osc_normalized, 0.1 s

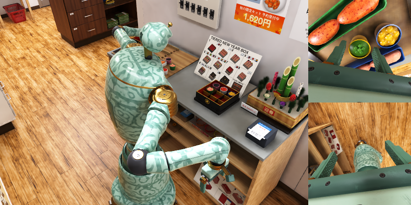R 165 -547 159, 1 0 -100, -94 -34 -1, 110. L 279 708 49, 0 -1 -100, -36 -93 1, 60. Base. Camera -238 -1050 1112, 24 73 -65, 94 -34 -4

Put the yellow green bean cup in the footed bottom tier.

[0.000, 0.000, 0.000, 0.000, 0.000, 0.000, -1.00, 0.000, 0.000, 0.000, 0.000, 0.000, 0.000, -0.08, 0.000, 0.000, 0.000]
